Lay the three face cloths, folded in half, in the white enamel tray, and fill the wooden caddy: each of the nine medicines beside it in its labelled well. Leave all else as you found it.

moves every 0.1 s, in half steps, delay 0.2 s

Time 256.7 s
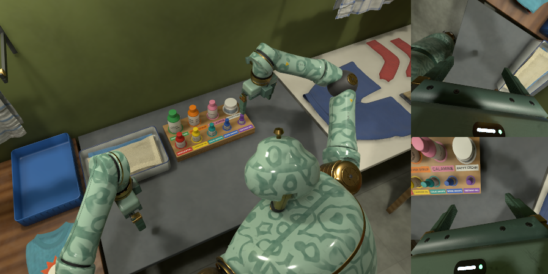C553 R538705434496600506583500555110e607680431 L440700334500600500443500582110e424678272

R540486480
R540490480
R543490478
R543490478
R543490478
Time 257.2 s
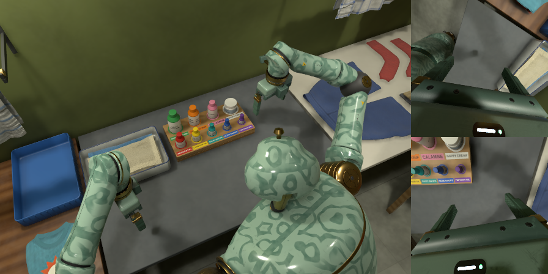C553 R549702429496600506583500555110e616680428 L440700334500600500443500582110e424678272

R538494480
R534496481
R524498486
R515498492
L500498500
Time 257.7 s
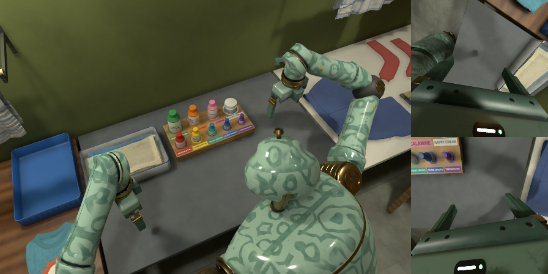C553 R559700424496600506583500555110e624681425 L440700334500600500443500582110e424678272

hold
hold
hold
hold
hold
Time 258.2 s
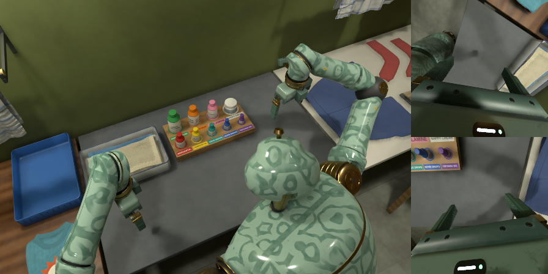C553 R561700424496600506583500555110e625681425 L440700334499600500443500582110e424678272

hold
hold
hold
hold
hold
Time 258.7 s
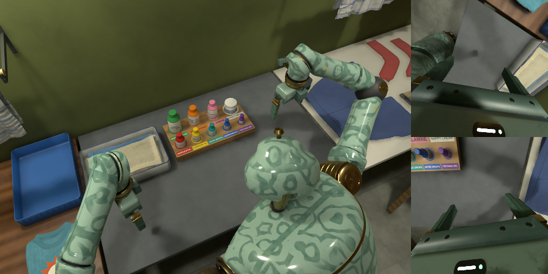C553 R561700424496600506583500555110e625681425 L440700334499600500443500582110e424678272

done
